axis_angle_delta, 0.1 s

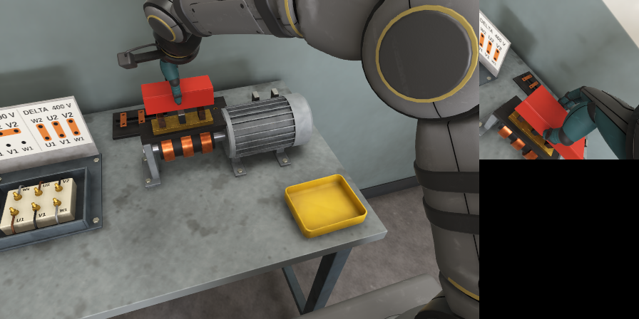R 575 201 1001, 0 0 -100, 100 -2 0, 39, tips 13 14 105, 19 65 105, 5 65 105. Base. Camera 42 239 1356, 66 -20 -72, -30 -95 -1

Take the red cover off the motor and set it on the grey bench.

position: 0.0 0.0 0.6; gripper: 2.4; thumb: 0.3 3.7 -1.3; index: -0.2 -2.0 -0.5; middle: -0.1 -2.0 -0.6
base: 0.0 0.0 0.0
